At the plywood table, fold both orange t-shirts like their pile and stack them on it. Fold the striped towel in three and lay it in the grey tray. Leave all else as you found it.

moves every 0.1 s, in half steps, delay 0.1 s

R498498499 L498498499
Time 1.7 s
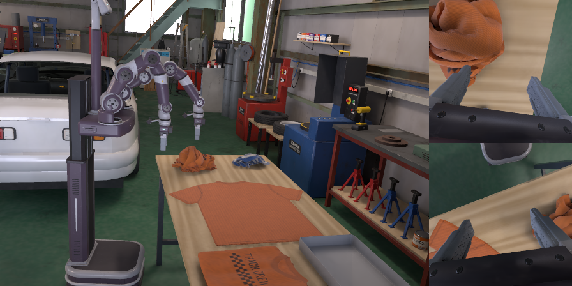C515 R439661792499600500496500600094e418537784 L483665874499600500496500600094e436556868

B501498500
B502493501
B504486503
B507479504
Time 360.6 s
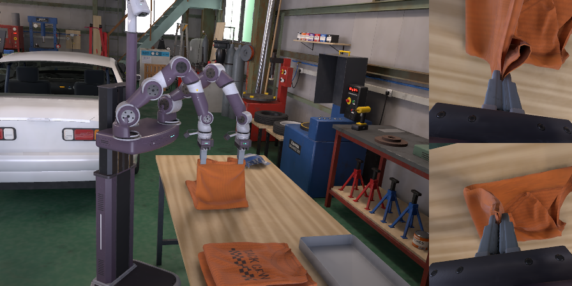C515 R496656721500600500478500597007e462538713 L544657732500600500478500598004e502547753

R504500470 L504498470 B490513499
R504498470 L504498470 B490513500
R504498470498500499500 L504498470 B491512500
R504498472 L504498472498500501500 B491511500
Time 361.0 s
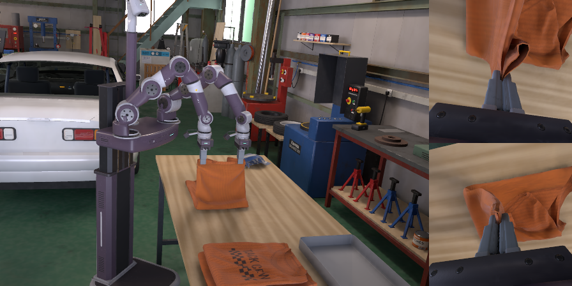C515 R495657721500600500478500598007e461538716 L544656732500600500478500598004e501549757

R504498472 L504498472 B492511500
R502498472 L503500474 B492511500
R503498476 L503498476 B492511500
R504498478 L502498477 B493510500
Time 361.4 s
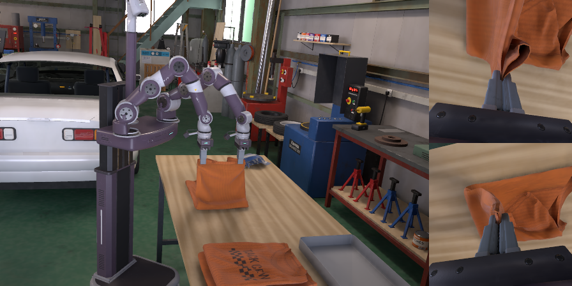C515 R495656721500600499478500598007e460538718 L544656732499600500478500598004e500552760

R500498479 L502498479 B493509500
R502500479 L503498480 B494508500
R501500481 L501498483 B494507500
R501498483 L501498483 B495507500
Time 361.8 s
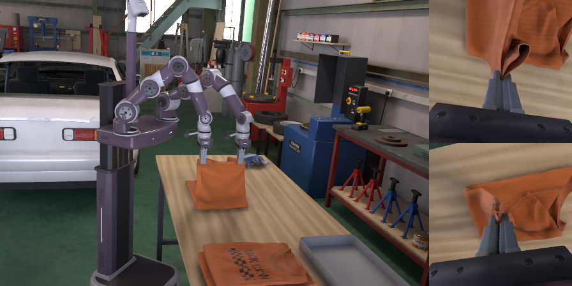C515 R495656721500600499478501598007e460539720 L544656732499600500478500598004e499554762

R502498485 L500498485 B495506500
R501498489 L501498489 B496505500
R499498490 L501498489 B497504500
R500498492 L500498492 B498504500
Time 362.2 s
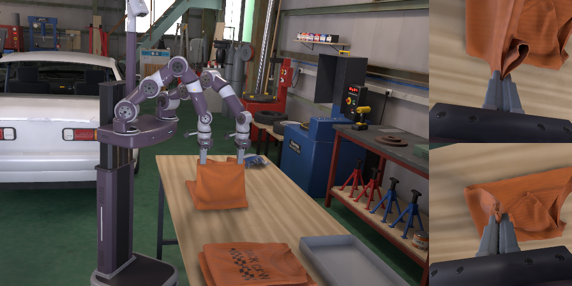C515 R495657722500600499478501598007e459539721 L543656732500600500478500598004e498556764

R500498494 L498498494 B498503500
R499498496 L499498496
B499501500
hold
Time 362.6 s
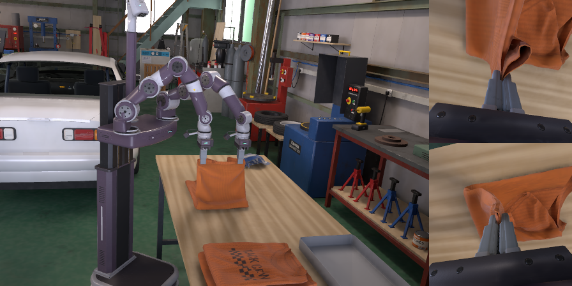C515 R495656722500600499478501598007e459539722 L544657732500600500478500598004e498557765

hold
hold
hold
hold
R495506512 L496506514
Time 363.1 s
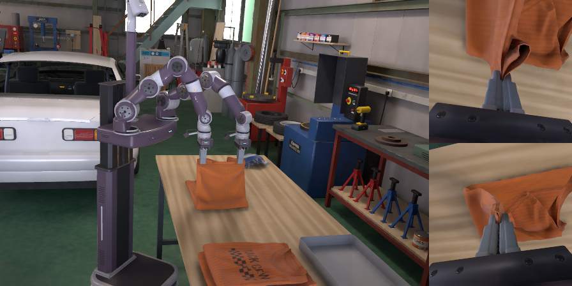C515 R495656722500600499478501598007e459539722 L543657732500600500478500598004e498557765

R491514528498500499500 L492514529498500499500
R488522539 L489520543495498497500
R487526548496498499500 L489524549
R487528549496498499500 L489528549496500499500
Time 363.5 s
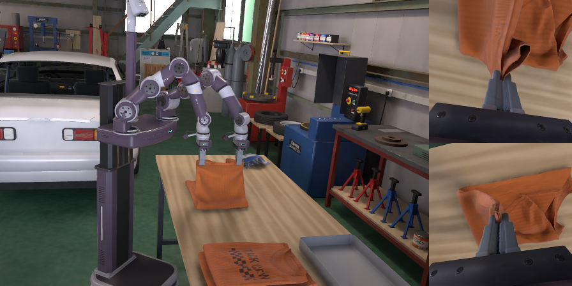C515 R494660728500600498478502597007e460541726 L542660739501600498477502597004e499555768

R487532548498500499500 L489532549496500499500
R486532546498500499500 L487532548495498497500
R488534543495500497500 L486534546
R488536543495500497500 L488534545496500499500
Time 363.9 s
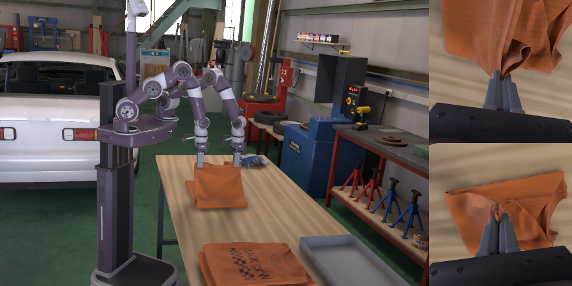C515 R492668738501600494477506597007e463545735 L540668750501600494477506597004e501554773

R486536544496500499500 L489536543496500499500
R488538543496500499500 L487538541495500497500
R487540541495500497500 L489538541495500497500
R487538541 L489538543495500497500
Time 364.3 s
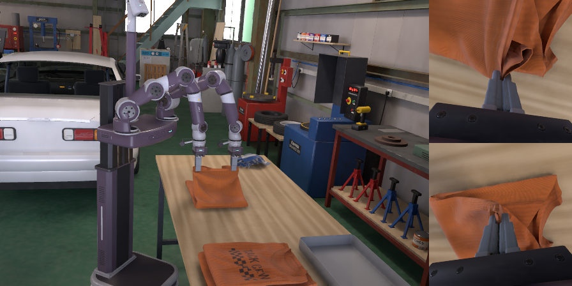C515 R489677748502599490478510597007e465553744 L538677759502600490477510597004e505557777

R487538541498500499500 L487540541495500497500
R486540539496500499500 L487540541496500499500
R486540539495500497500 L489540541496500499500
R487540541495500497500 L489540541495500497500
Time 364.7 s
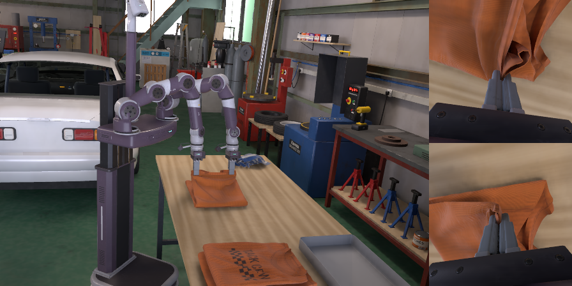C515 R487684756503599487478513597007e466561754 L536685767503599487477513596004e510562783

R488538539 L488536539
R488530531498498499500 L490528530498500499500
R492522521498498499500 L492520521498500499500
R495512510 L495510510
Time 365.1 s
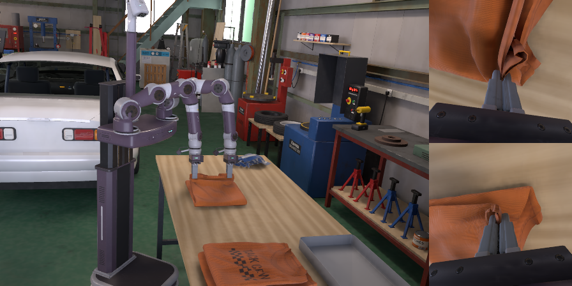C515 R485694765504599483477517596007e465570762 L534694776503599484477517596004e512569789

hold
hold
L498498499
hold
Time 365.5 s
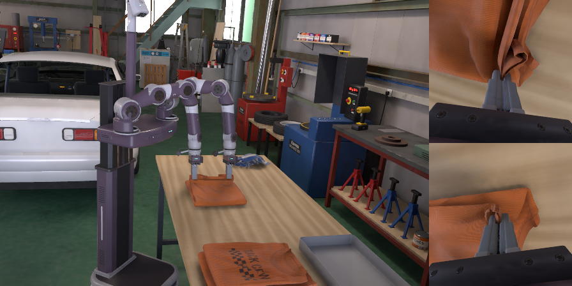C515 R485695766504599483477517596007e464572764 L533695777504599483477517596004e512570790

hold
hold
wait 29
R494504500 L498504501499500498509
R492512500500502500505 L496512501500500500510
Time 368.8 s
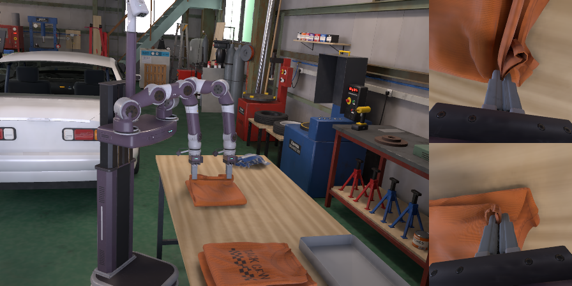C515 R485695766504599483477517596007e464571764 L533695777504599483477517596004e512570791

R494514502 L496512501498500501504
R497512503500500500513 L497512503498500501508
R495510506 L496510507
R494508508500500500506 L495510510499500498519
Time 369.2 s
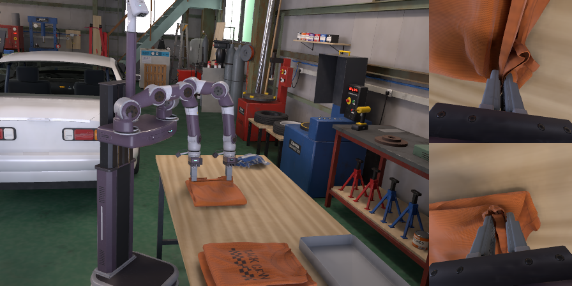C515 R484698766504599483478517596022e465574765 L533698777504598482477518596009e512573791

R495508510 L495508510
R495506512500500500504 L495504510502500499504
R493504512 L495502512
R493502512 L495502512500500500500
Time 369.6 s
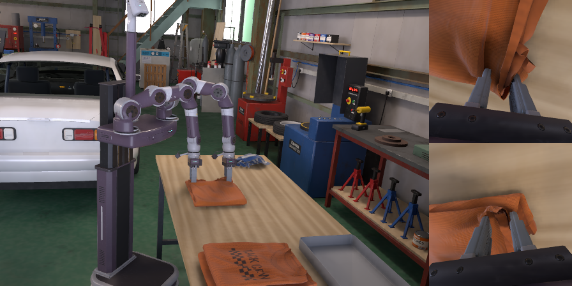C515 R484700768503598483478517596032e464576766 L533700780504598483477518596032e512575793

L496500507
L497498503
hold
hold
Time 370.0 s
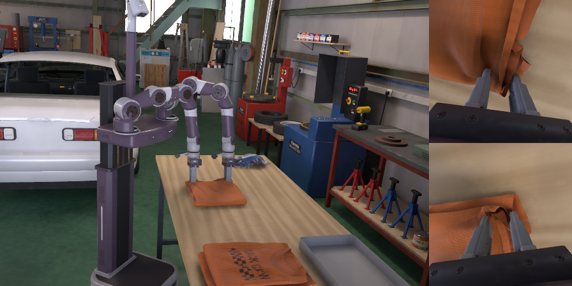C515 R483700770503598483478517596032e464577768 L532700782504598482477518596032e512576795

B499501500
B495507500
B487517500
R497498505499500498500 B481524500
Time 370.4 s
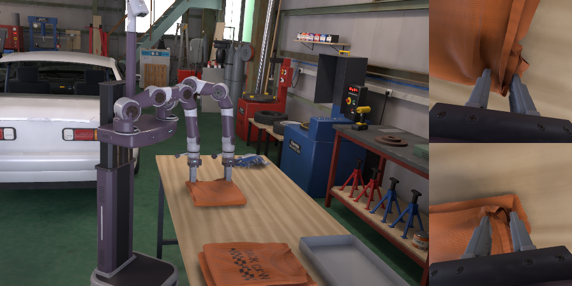C515 R483700771503599483478517596032e463577769 L532700782504598483477518596032e512576796

B482523500
B490513500
hold
hold
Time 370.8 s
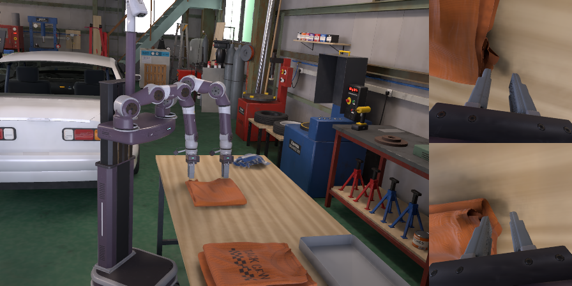C515 R480700784504598482478519596032e460577780 L529700796504598482477519596032e509576807

R501500487
R498500501 L499500502
hold
hold
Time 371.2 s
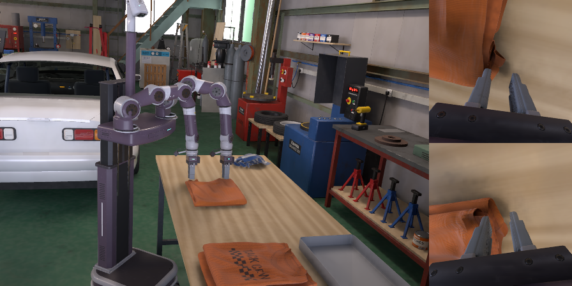C515 R481700781504599483478517596032e461577779 L530700792504598483478517596032e509576806

hold
hold
hold
R495486497500500500506 L500484500502500499505
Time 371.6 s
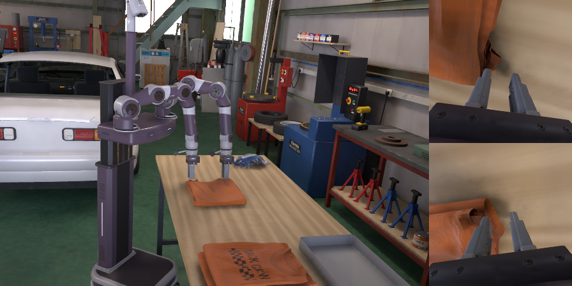C515 R480700782504598483478518596032e461577779 L529700793504598482477518596032e509576806

R491472498502500499517 L501472502502500499513
R491468496 L501468498502500499500
R495472491502498501512 L502472491504500501509
R498484480502498501500 L505482480
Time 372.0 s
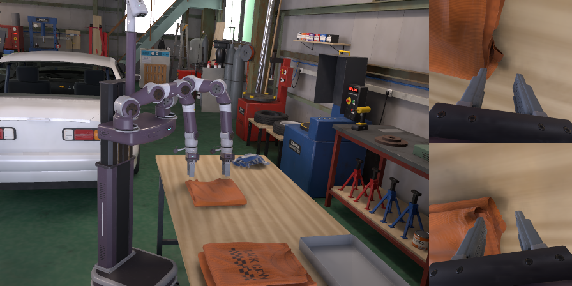C515 R480696781504599484478517596049e460572778 L530696793504599484478517596045e509571806

R504494472504500501512 L506494469502500501510
R506500465504502501500 L507500460502500501500
R505502461504500501507 L507502458502500499506
R504506472 L503504468502500499500
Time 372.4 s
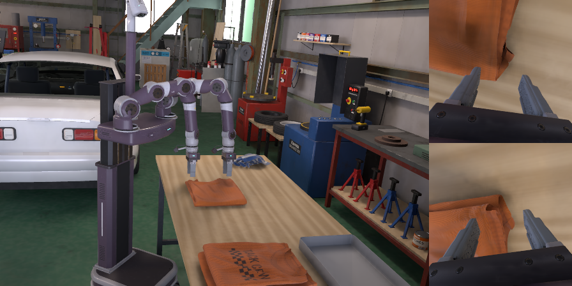C515 R481694776503599487478513597073e462570773 L532694787503599486477514596064e510570800

R502510485502500501500 L503508480502500499500
R498516494 L500514494
R498518499 L499518498
R498512499 L498512501
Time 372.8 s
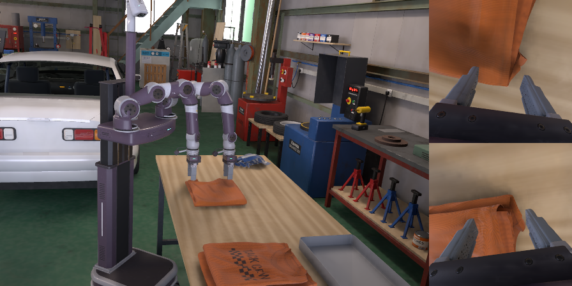C515 R481696772502599489477511597080e465572770 L533696783503599488477513597070e511572796

hold
hold
hold
R501506504 L496506501
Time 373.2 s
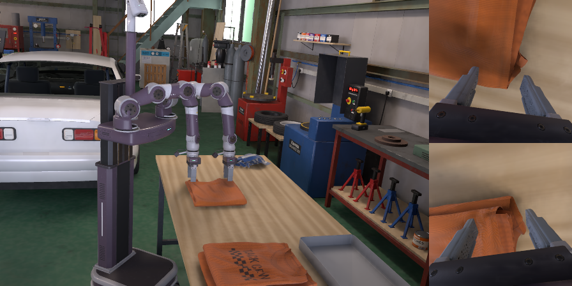C515 R482698772502599489477511597080e465573770 L533698783503599488477513597070e511574796

R505516509499500498500 L497516503
R502522506 L497522503
R499520502 L498520501
R496512499
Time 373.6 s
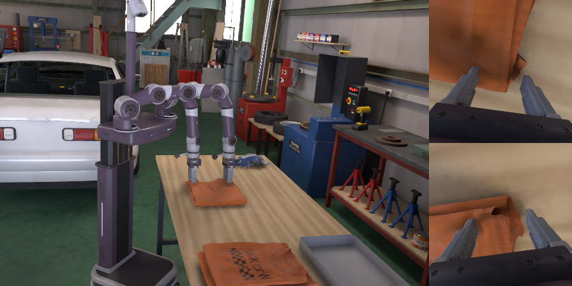C515 R482701773503599489477512597080e465577771 L533702783503599488477513597070e512577796

R498502499 L498502499
hold
hold
hold
